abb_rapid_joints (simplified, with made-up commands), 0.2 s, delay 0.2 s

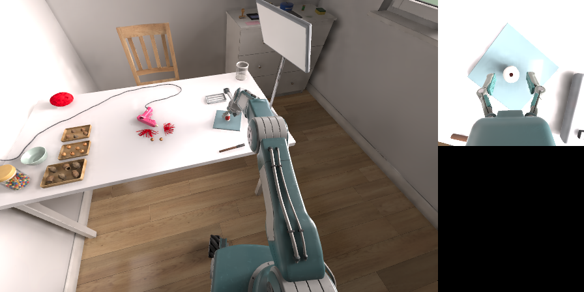R joints -10 70 46 22 39 136, 779 186 793, 39 31 -87, 63 -77 1, 52. Base. Head 6 52. Camera 18 163 1476, 62 6 -79, 10 -100 0
MoveAbsJ [-10.3,70.4,46.3,22.2,38.6,136.4], v10, fine, tool0;
g_MoveTo 51.6;
Set_base [0.0,0.0,0.0];
Set_head [5.6,51.6];

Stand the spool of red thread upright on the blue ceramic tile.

MoveAbsJ [-9.0,56.2,64.4,25.1,35.8,132.2], v400, fine, tool0;
Set_base [0.0,-0.1,0.0];
